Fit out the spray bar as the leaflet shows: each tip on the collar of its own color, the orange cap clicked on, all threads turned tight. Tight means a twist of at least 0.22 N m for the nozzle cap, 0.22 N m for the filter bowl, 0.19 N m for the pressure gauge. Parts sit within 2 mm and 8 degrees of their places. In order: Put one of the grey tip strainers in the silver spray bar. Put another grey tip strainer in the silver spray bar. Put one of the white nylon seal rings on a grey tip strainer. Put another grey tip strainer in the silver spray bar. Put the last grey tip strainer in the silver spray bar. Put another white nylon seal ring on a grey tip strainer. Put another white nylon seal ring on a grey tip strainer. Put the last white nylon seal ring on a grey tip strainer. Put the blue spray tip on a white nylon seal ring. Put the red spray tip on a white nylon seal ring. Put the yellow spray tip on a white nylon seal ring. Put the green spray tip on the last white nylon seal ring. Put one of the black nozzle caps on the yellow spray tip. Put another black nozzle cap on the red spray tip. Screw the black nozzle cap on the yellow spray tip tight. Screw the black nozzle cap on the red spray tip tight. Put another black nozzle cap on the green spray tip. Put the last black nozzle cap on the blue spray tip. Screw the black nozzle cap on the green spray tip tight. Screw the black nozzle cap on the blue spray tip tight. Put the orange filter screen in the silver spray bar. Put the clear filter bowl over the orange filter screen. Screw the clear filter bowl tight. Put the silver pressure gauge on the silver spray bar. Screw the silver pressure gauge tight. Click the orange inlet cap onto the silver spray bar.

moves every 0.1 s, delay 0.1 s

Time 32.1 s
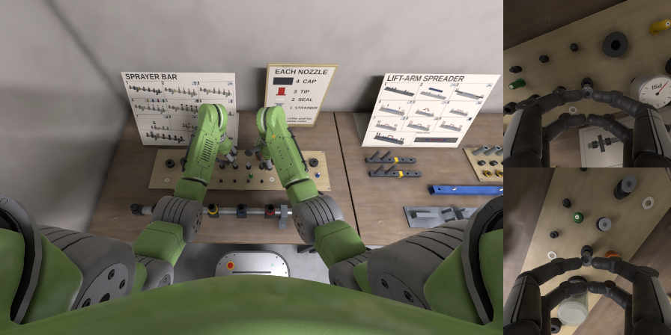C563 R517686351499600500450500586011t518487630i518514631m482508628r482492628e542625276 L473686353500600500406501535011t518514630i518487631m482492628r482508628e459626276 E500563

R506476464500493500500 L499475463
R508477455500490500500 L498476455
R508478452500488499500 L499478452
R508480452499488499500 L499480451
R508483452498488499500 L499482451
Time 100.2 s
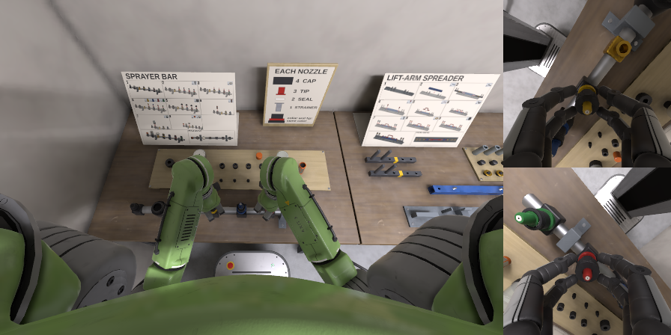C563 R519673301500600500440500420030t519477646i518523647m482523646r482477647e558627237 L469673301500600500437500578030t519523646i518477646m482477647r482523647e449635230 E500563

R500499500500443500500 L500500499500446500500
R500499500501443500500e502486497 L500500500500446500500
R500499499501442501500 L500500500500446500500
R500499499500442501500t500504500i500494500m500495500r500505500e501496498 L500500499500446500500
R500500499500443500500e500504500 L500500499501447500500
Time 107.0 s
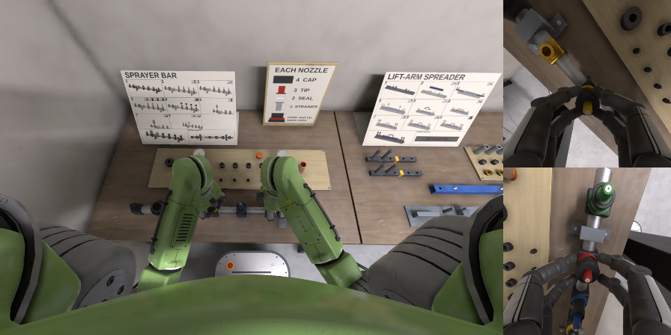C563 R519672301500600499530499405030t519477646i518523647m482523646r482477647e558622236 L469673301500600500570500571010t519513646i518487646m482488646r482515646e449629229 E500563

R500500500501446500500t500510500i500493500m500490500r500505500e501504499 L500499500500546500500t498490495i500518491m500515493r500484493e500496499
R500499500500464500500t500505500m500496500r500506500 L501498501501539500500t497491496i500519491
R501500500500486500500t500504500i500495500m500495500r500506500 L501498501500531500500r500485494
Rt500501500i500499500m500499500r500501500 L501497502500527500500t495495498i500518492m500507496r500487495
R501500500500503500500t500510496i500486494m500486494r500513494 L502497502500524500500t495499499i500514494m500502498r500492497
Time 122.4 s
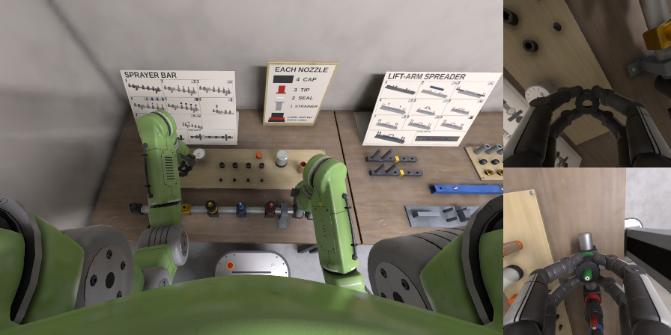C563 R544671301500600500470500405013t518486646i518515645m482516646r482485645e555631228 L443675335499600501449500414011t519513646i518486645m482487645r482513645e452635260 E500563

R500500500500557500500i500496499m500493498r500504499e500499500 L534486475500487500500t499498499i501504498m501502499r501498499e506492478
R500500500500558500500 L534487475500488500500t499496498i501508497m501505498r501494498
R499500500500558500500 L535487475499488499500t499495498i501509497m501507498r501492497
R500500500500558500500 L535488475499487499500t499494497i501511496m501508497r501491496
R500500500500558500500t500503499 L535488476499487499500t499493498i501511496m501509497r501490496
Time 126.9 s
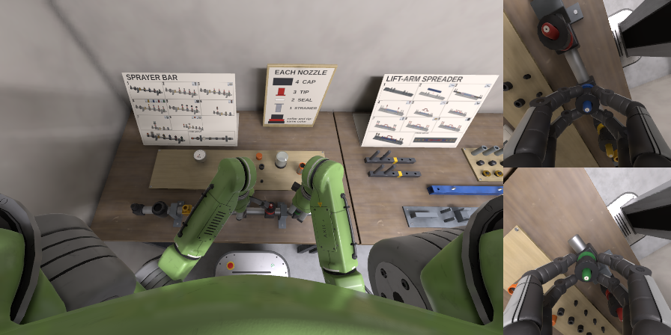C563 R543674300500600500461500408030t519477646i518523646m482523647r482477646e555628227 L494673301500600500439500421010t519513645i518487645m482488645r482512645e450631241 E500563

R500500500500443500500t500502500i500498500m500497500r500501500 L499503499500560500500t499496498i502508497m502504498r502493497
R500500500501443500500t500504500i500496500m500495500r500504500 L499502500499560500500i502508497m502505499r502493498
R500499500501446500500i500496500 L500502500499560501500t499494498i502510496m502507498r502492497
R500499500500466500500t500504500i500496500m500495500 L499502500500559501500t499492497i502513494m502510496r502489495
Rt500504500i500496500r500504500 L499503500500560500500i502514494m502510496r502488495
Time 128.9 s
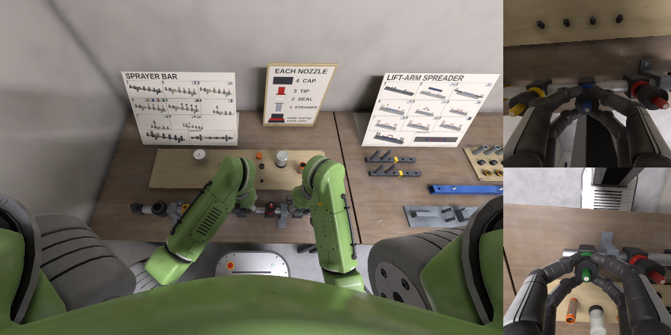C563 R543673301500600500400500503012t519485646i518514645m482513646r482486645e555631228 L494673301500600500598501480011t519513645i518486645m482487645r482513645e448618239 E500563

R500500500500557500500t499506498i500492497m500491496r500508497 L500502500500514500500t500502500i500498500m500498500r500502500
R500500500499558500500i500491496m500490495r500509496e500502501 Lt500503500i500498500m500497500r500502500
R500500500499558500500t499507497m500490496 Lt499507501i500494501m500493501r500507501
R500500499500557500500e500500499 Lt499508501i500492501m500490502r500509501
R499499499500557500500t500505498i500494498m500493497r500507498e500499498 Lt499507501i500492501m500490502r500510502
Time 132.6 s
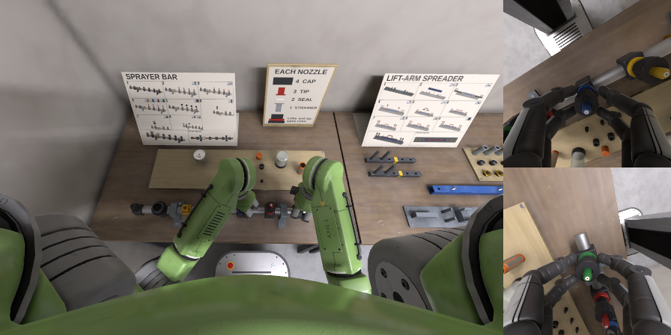C563 R543673301500600500491500400029t519478646i518523646m482523647r482477647e555623226 L493673301500600500406500534030t519523646i518477647m482477647r482523646e450632241 E500563

R500499500501443500500t500505500i500492500m500495500r500505500 L500500500500446500500
R500499500500446500500i500491500m500495500r500505500 L500499500500445500500t500498500i500503500m500503500r500498500e501504502
R500500500500466500500t500505500i500496500m500495500r500505500 L500499499500446500500t500495500i500505500m500505500r500495500e500500500
R499500499t500505500i500496500m500495500r500505500e500510500 L500500499500450500500i500505500e500498500
R499500499501498500500t500502500i500499500m500497500r500502500 L499500499500468500500t500495500i500505500m500505500r500495500
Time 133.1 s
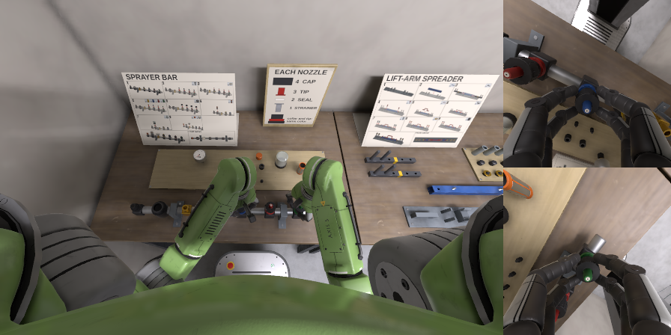C563 R543674300500600499560500420017t519484646i518517647m482518647r482483647e555621226 L493674301499600500415499448023t519520646i518480647m482480647r482520646e450634242 E500563

R499499500500504500500t499506497i500488496m500489496r500510496 Lt500498499i500504499m500504499r500497499
R500500500500524500500t499515492i500474487m500476488r500523488 Lt500489496i500516494m500516494r500485494
R500500500500545500500t500516492i500474487 L500500500500504500500t500487495i500520492m500519492r500481492
R499499500500555500500r500521490 L500500500500522500500t500490496i500516493m500513494r500487495
R499498500500558500500t500517492i500473486m500475487r500525487 L499499500500542499500t499491496i500516493m500512495r500488495
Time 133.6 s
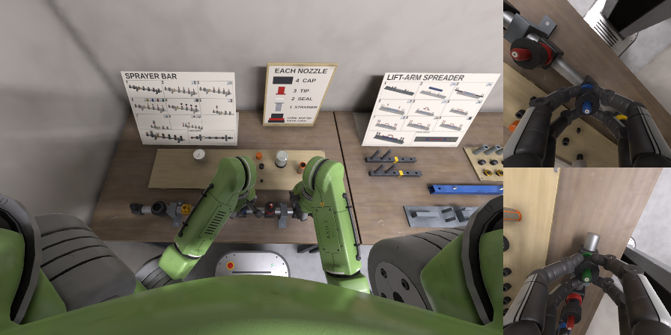C563 R543673300500600500510500400009t519488645i518513645m482512645r482487645e555626226 L493673301499600500418499443012t519514645i518486646m482489644r482512644e450632242 E500563

R499498500500558500500t499519490i500469482m500472484r500529484 L499499499500553499500i500515494m500510496r500489496
R499498500500557500500 L499499499500554500500m500511496
R500498500500557500500i500470483m500474485r500527485 L499500500500554500500t499491496i500516493m500512495r500488495
R500498500500557500500t499517491i500471484m500475486r500526486 L499500500500554500500
R500498500499557500500i500472485r500525487 L499499500501554500500t500492497i500515494m500511495r500490496
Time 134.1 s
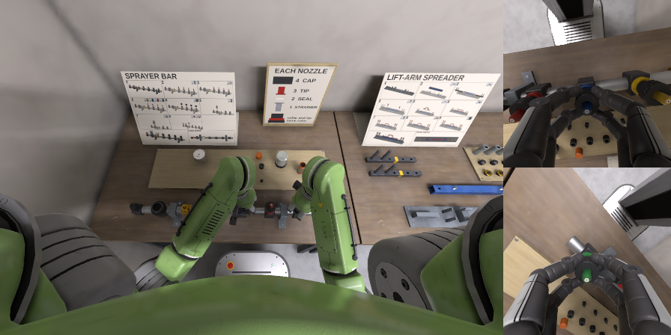C563 R543673300500600500418500443008t520489645i518512645m482511645r482489644e555631227 L493673301500600499407500537012t519513645i518485646m482488645r482512644e450628241 E500563

R499498500499558500500 L499499500500554500500
R499498500500558500500t498516492m500476487r500524487e500502502 L499500500500554500500t499493497i500514494m500510496r500492497
R499498500500557500500 L499500500500554500500i500513494m500509496
R500498499500557500500e500500500 L498500500500555500500t499494498i500512495m500508497r500493498
R499498499500557500500e500499500 L498500500500554500500t499494498e499497499
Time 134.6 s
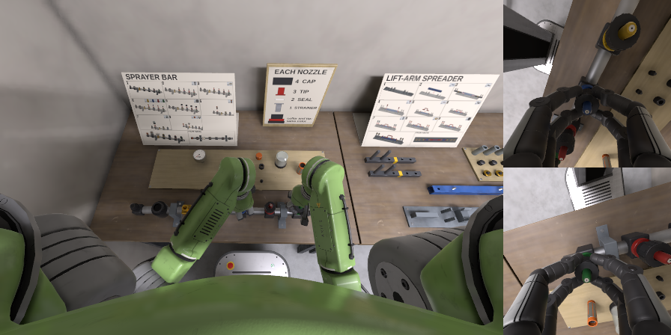C563 R543674301500600500410500544008t520488645i518512645m482511645r482488645e555635228 L493674301500600499481501598012t519513645i518485646m482487645r482512644e449624240 E500563

R499498500500558500500i500473485m500477488r500524488e500499500 L498500500501554500500
R499498499500557500500e500500500 L498500500501554500500t500495498i500511496m500508497r500493498
R499498499500558500500e500499500 L498500500500554500500i500510496m500507497r500494498e499495499
R499498500500556500500 L498500500500554500500t500496498i500509496r500495498e500492499
R499498500500546500500t499513494i500477489m500481491r500519491 L498500501500554500500m500505498
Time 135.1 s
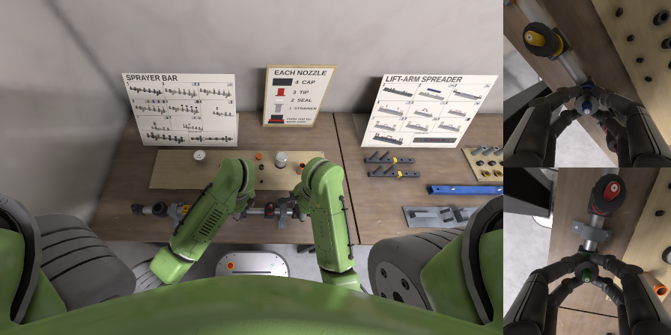C563 R543675301500600500494500600008t519488645i518512645m482511645r482488645e555636228 L493675301500600500572501569012t519514645i518485646m482487645r482513645e448622239 E500563

R499498499500535500500t499515493i500476488m500480490r500521490 L498500501500554500500r500496498
R498498499500530500500t499516492i500475487m501479489r501521489 L499500501500554500500t499495498i500510496m500506498r500493498e500498500
R498498500500528500500m500478488r500521488 L499500501500554500500i500509497r500494498
R498498500500518500500i500475487m500479489 L499500501500554500500t500498499i500503499m500502499r500498499e500501500
R498498500500508500500 L499500501500551499500t500501500i500499500m500499500r500501500
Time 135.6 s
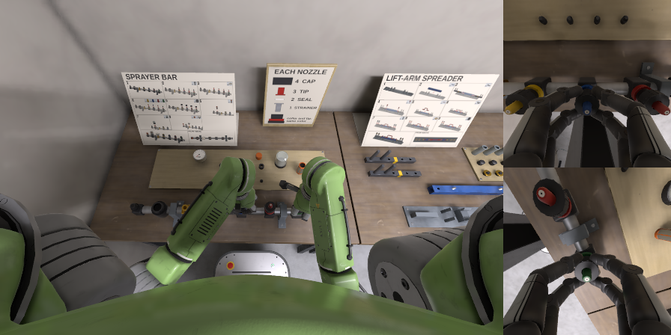C563 R543674301500600500542500591009t520487645i518512645m482509644r482490645e554637229 L493674301499600499597501477013t519514645i518485646m482487645r482513645e448619239 E500563

R497498500t498515493i500476488m500481490r500519489 L499500501500532499500t500502500i500499500r500502500
L499500501500512500500t500502500i500498500m500498500r500502500
Lt500503500i500498500m500497500r500503500
Ri500477488m500482490r500518490 Lt500505501i500495500m500493501r500506501
Lt500506501i500494500m500491501r500508501
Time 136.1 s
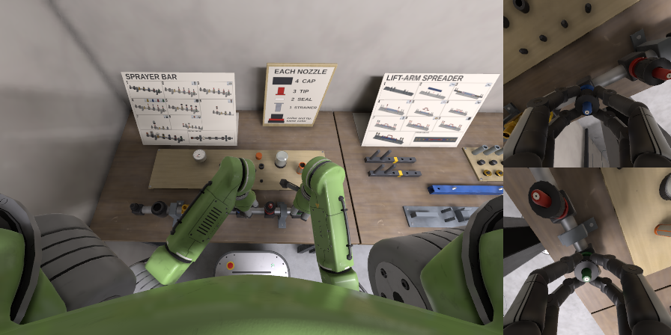C563 R543674301500600500543500590009t520487645i518512645m482509644r482490645e554637229 L493674301499600499586500449020t519518645i518482646m482484645r482517645e448618239 E500563

Rt499515493m500483491 Li500496501m500491501r500508502
Rt499512494i500482491m500487493r500514492 L499500500500484500500m500495501r500504501
Rt499502498i500495497m500499498r500502498 L499500499501462500500m500499501
Rt499493501i500507501m500511502r500490502 L499500499501449500500t499501500
Rt499491501i500511501m500514502r500487502 L498500499500446500500m500501500
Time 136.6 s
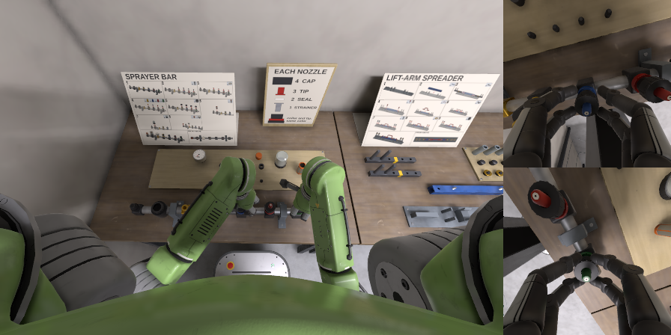C563 R543674301500600500544500590014t520484645i518514645m482512644r482489645e554637229 L493674301499600500600501493029t519522646i518478647m482476647r482523646e448621239 E500563

Rt499491501i500511501m500514503r500485502 L498499500500446499500
Rt499495501i500508501r500489501 L499500500500446500500i500499500
R500497499t499499500i500502500m500502500r500496500 L500500500500446500500
R501491499m500499500r500501500 L501500500500447500500
R501485499t500501500i500499500 L500499500500446500500
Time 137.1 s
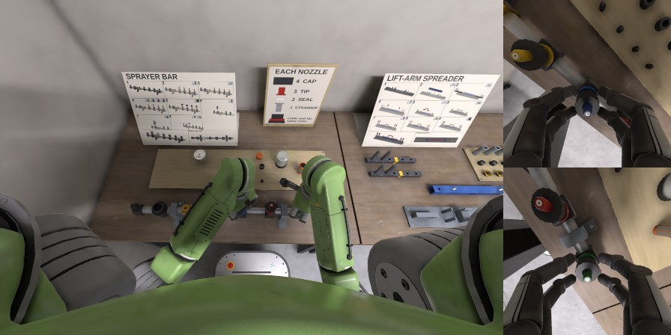C563 R543672300500600500545500589031t518476646i518524646m482524646r482475647e555636229 L493674301500600500560500580030t518523646i518477647m482477647r482523646e449626240 E500563

R500481499t500498500i500502500m500502500r500499500 L500499499500446500500
R500479502500498500500t500497500i500503500m500503500 L500500499500446500500
R502481506500494500500 L500500499500446500500
R504486515500489500500 L499500499500446500500
R507492527500483500500 L500500500500446500500
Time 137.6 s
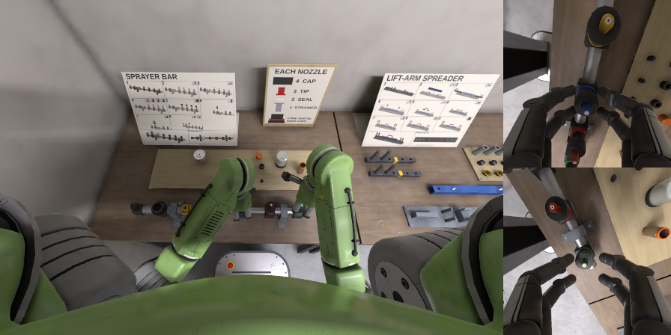C563 R544662304500600500537500593036t518474646i518526646m482526647r482474647e554628233 L493674301500600500464500593030t518523646i518477647m482477647r482523646e450631241 E500563

R509499535500477500500 L500500500500447500500
R510505538500473500500 L500500500499446500500
R510509539500470500500 L500500500499446500500
R510511538501468500500 L500500500500446500500
R510513537502468500500 L500500499500446500500e500500501
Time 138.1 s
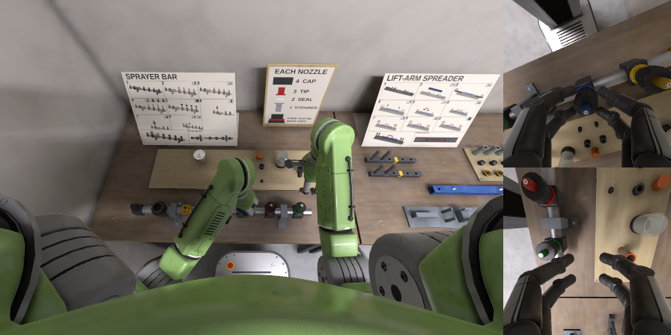C563 R549665323499600499487501599037t518474646i518526646m482526647r482474647e552627251 L493674301500600500402500521030t518523646i518477647m482477647r482523646e450635241 E500563

R510514537502468500500 L500499499500446500500i500502500m500501500r500499500
R509515535501470500500 L500499498500446500500t500494500i500506500m500507500r500494500
R509516534501472500500 L500500499500447500500t500490500m500505500r500490500
R508515530502477500500 L500500499500462500500t500494501i500506500m500505500r500495500
R506513525502483500500 L500500499500484500500t500499500i500506500m500505500r500495500
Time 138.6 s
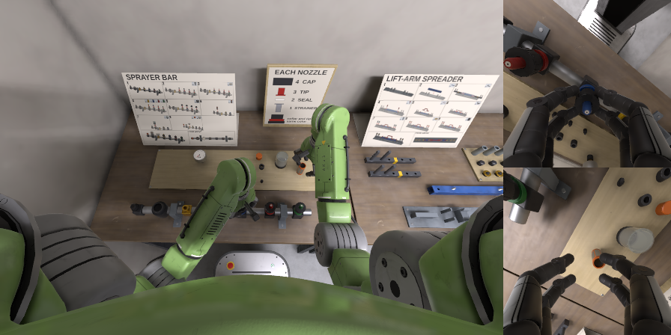C563 R554674341499600499442501581037t518474646i518526646m482526647r482474647e552628265 L493675301500600500421500438020t518517647i518481647m482482647r482517647e451637242 E500563

R504511518501489500500 L500499499500497500500t500498499i500503499m500503499r500498499
R503508512501493500500 Lt500487494i500516493m500515493r500484493
R502505507 L499500499500516500500t500483493i500520490m500519491r500480491
L499499499500538500500t500485494
R499500499501500500500 L500499500500551500500t500484494i500524489m500519492r500480491
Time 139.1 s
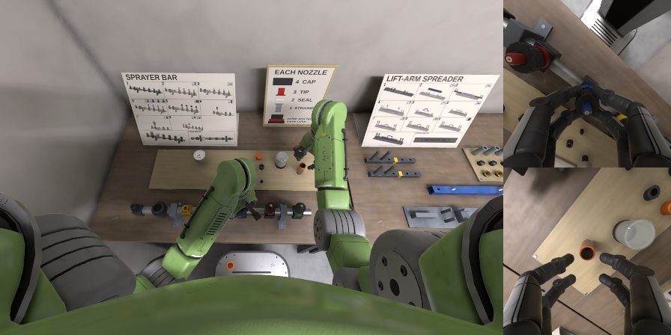C563 R556678348499600499431500572037t518474646i518526646m482526647r482474647e553628273 L493675300499600500411499454012t519513645i518485646m482489644r482511645e450637241 E500563

R499499498 L500499500500554500500t499483492i500527486m500522489r500477489
L499498499500554500500t499481491i500530484m500524488r500475487
L499499499500554499500t499481490i500531483m500525486r500475486
L499499499500554499500i500530484
L499498499500554500500t499483491i500527485m500522488r500478488
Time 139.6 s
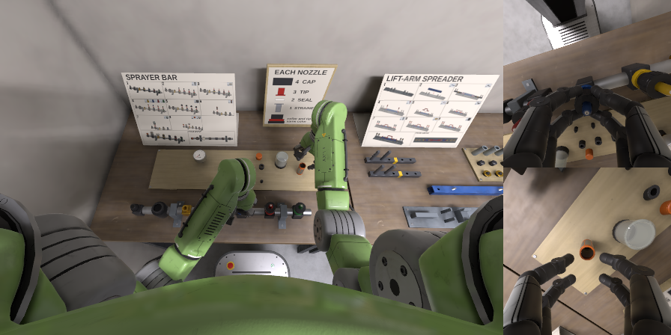C563 R556678348499600500430500572037t518474646i518526646m482526647r482474647e553628272 L493675300500600499413500549010t520512645i518486646m482490644r482510644e450633240 E500563

L499498499501554500500t498485492i500526486m500520489r500479489
L499498499501554500500t498486493i500525487m500520490r500480490
L498498499500554500500
L498498500500555500500
L498498500500554500500
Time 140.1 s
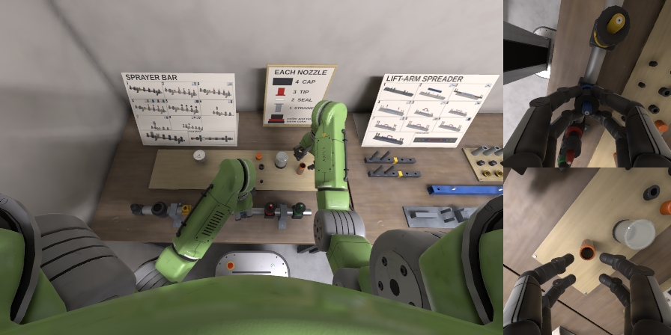C563 R556678348499600500430500572037t518474646i518526646m482526647r482474647e553628272 L493675300500600499495501600010t519512645i518486646m482489644r482510645e449629240 E500563

L498498500501554500500
L498498500501554500500
L498498500500554500500
L498498501500554500500
L498498501500554500500i501526487m501520490r501481490
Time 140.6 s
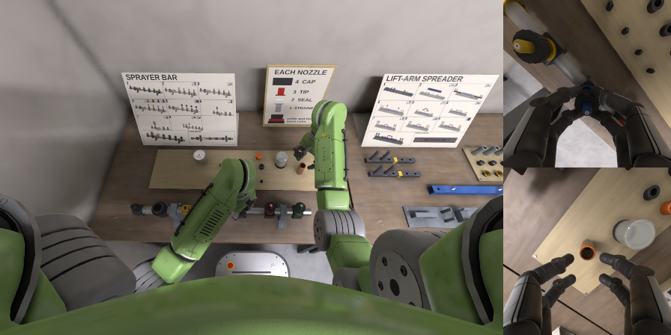C563 R556678349499600500430500572037t518474646i518526646m482526647r482474647e553628273 L494675300500600499581501558010t519512645i518486646m482489644r482510645e449624240 E500563

L498498501501554500500
L498498501501554499500
L499498501500546499500t499485493i500524488r500478489
L499498502500536500500
L500498502501530500500t497487494i500523489m500514492r500481490
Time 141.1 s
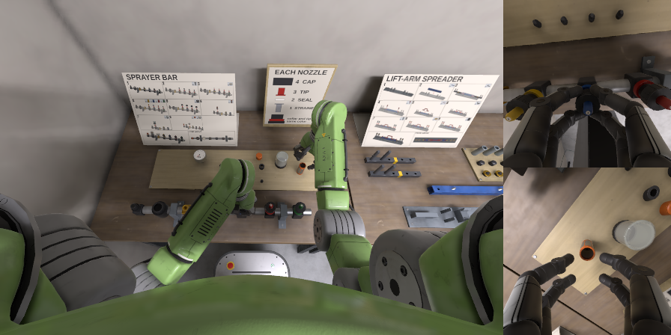C563 R556678349499600500430500572037t518474646i518526646m482526647r482474647e553628273 L493675300500600499597500476008t522510645i518486645m482495643r482510644e449620239 E500563

L501498502501528500500t496490495i500520491m500510494r500483492
L501498502500521500500t496493496i500518492m500507495r500485493e501501501
Lt495496497i500516493m500503497r500488495
Lt495497499i500514495m500499499r500492497
Lt495497499i500513495m500498500r500493497
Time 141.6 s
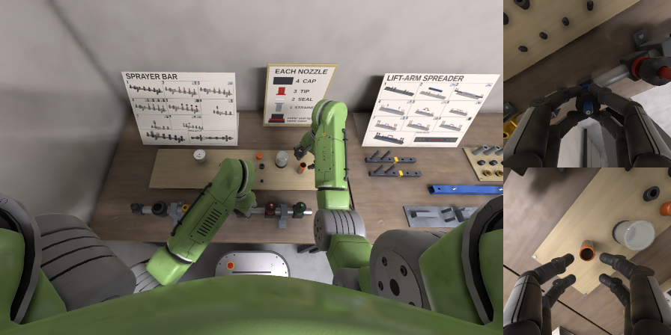C563 R556677349499600500430500572037t518474646i518526646m482526647r482474647e553628273 L493675300499600500587500451009t523510644i518485646m482498642r482509644e448620239 E500563

Li500513495
Lt495497499i500512496m500498500r500494498
Lt496498499i500512496m500497500r500495498
Li500511496m500496500
Lt496499499i500510496m500496501r500496498
R501501501
Lt496498499i500512496r500495498
Lt496496498i500514495m500499499r500493497
Lt496494497i500516494m500501498r500491496
hold
R500502500 Lt497495498i500515495m500500499
R500508500 Lt497499499i500508497m500494501r500499499
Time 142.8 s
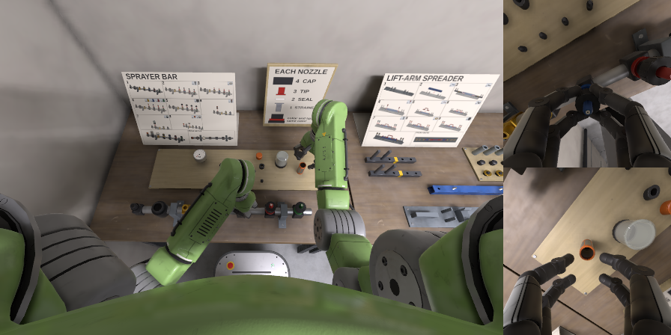C563 R556678349499600500430500572037t518474646i518526646m482526647r482474647e553628273 L493675300499600499587500451010t522511645i518484646m482497642r482509644e448620239 E500563

R499514500 Lt497507501i500499500m500485504r500508502
R499519499 Lt497512502i500493501m500480505r500514503
R500522500 Lt497513502i500493501m500478505r500514503
R501521500 Lt497509501i500494500m500478504
R500518500 L500498500t498503500i500497500m500490501r500504500
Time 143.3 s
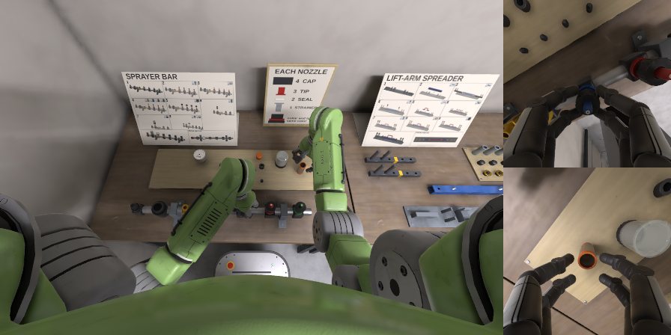C563 R556686349500600500430500572037t518474646i518526646m482526647r482474647e553631273 L493674301500600500587500450026t520521646i518479647m482482646r482520646e449620239 E500563

R499511499 L500493499t499499500i500499500m500499500r500501500
R499505498t500503500i500496500m500496500r500504500 L500488498i500501500m500503500
Rt500504500i500495500m500495500r500505500 L499482498
Rt500504500m500495500r500505500 L499481498t500505500i500496500m500497500r500504500
Rt500504500i500495500m500495500r500505500 L500489499t500511500i500490500m500491500r500510500
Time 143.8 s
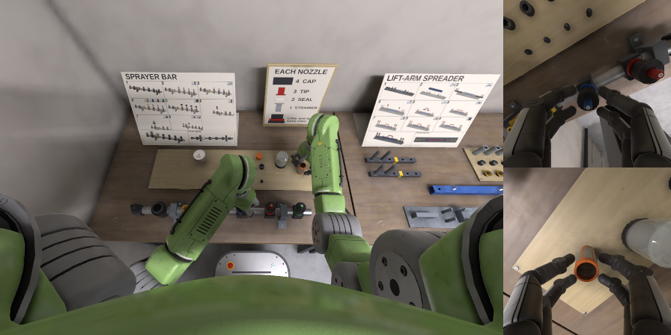C563 R555692348499600500430500572030t518477646i518523646m482523647r482477647e553632272 L493668301500600500587500450030t518523647i518477647m482476647r482524647e449617239 E500563

Rt500504500i500495500m500495500r500505500 L499495499500495500500t500514500i500486500m500486500r500514500
Rt500504500 L495491500500477500500
R500498499t500504499i500493498m500493498r500507498 L490487499500460500500i500493500
R500495499t500510496i500484494m500485494r500515494 L488488498500452500500
R499490498500499500500t500515493i500477490m500479490r500521490 L486492498500449500500
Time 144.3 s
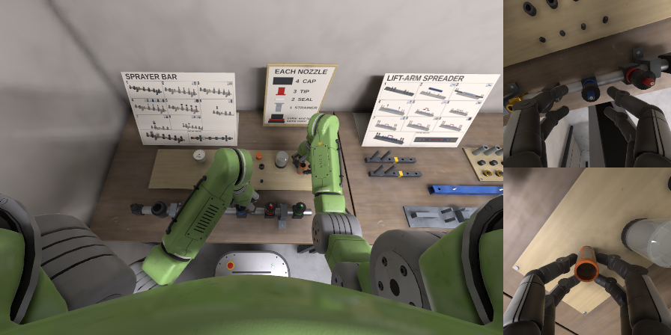C563 R555691348499600500430500572023t518480647i518519646m482515646r482485646e553632271 L491663301500600500599500488058t518537647i518463647m482462647r482537647e448617238 E500563

R497484497500497500500t500514494i500480491m500486493r500515493 L486494498500449501500
R494478495500494499500t500514495i500480492m500492497r500508497 L487495499500449501500
R487474491500490499500t500513496i500481493m500493498r500507498 L488496499500449501500
R481471487500486500500m500494498 L487497499500449500500
R476472484499483500500t500512496i500483494m500495498r500505498 L487497498500449500500
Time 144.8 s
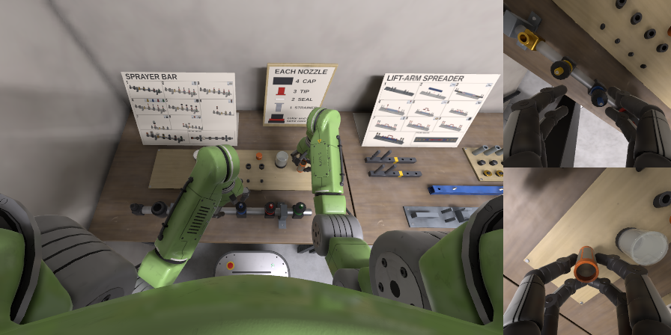C563 R552681346500600500423500563020t518481646i518518646m482506642r482494642e552630269 L484660300500600500567500574059t518538647i518462647m482462647r482538647e448621235 E500563

R472473482499482500500t500510497i500486495m500498499r500503499 L488497498500449501500
R470475480499480500500t500507498i500489497m500501501r500499501 L488498499500449501500
R470478480499479500500t500506498i500492497m500503501r500497501e497495494 L488498499500449500500e500500496
R470479480499479501500t500505499i500494499m500504502r500495502 L488498499500449500500e500497495
R469480479500480501500t500504499i500495499m500505502r500495502e498495495 L488498498500449501500e500497495
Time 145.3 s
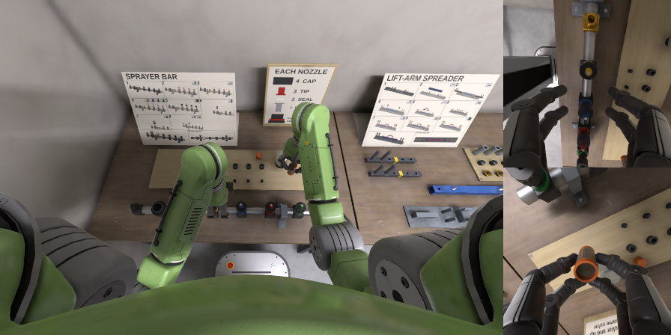C563 R537667337500600500405500532021t518481647i518519646m482508643r482492644e549626263 L477659300500600500479500598059t518538647i518462647m482462647r482538647e448622233 E500563

R469482479500481500500t500503499i500496499m500505502r500495502e497500495 L487498499500449501500e501499495
R470485480499484500500t500502499i500496499m500504501r500496501e497503498 L486499499500449500500e501500495
R474487483499488500500m500503501r500497501 L485499498500449500500e502500494
R479490485499491500500r500498500 L484499498500450500500
R484495488499494500500t500504498i500493498m500498499r500502499 L484501499500456500500
